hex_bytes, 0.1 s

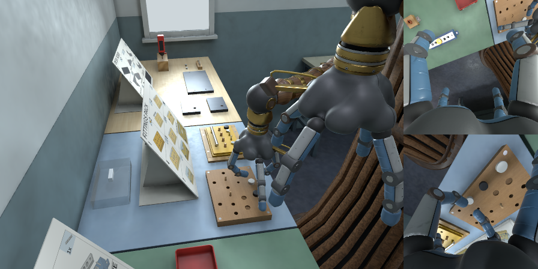R 156 613 667, 0 100 1, -100 0 -4, 24, tips 0 -22 163, 146 0 157, 0 22 163, -146 0 158. L 203 310 349, 0 100 1, -52 0 85, 195, tips 0 110 179, 110 0 179, 0 -110 179, -110 0 179. Base. Camera 672, -1 56 83, 100 2 0

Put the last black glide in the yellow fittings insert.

8B57F582F7EC7F17ABDFF800800800800800800800800800800800800800800800800800800000800800800800800800800800800800800800800800800
